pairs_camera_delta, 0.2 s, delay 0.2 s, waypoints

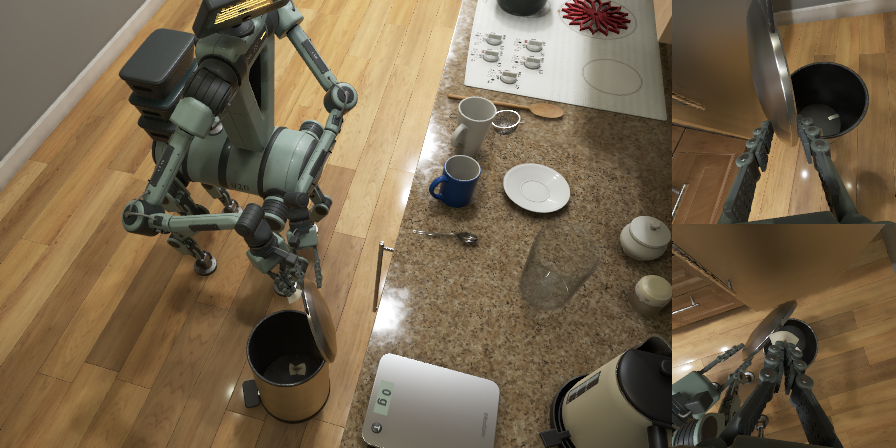R -120 160 1367, 28 69 67, -71 62 -33, 2. L -75 169 1592, 16 97 21, -99 15 3, 34. Camera 1881, 0 -60 -80

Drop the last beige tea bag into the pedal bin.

R: position x=-40 y=+62 z=+66 rotation rx=-2.2 ry=-0.3 rz=+2.3 grip=+3 | L: position x=-4 y=+1 z=+0 rotation rx=+0.1 ry=+0.1 rz=+2.3 grip=-13
